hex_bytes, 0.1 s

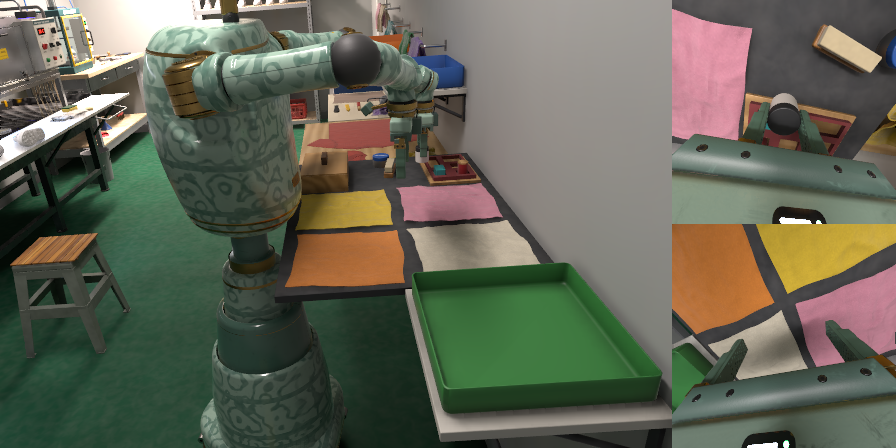R 132 413 1213, 0 100 0, 18 0 98, 110. L 229 492 1561, -1 100 0, -1 0 100, 39. Base. Camera 583, -3 42 91, 100 7 0

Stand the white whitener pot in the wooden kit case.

8008008008008008000006F08507FE800800800AE1800800800
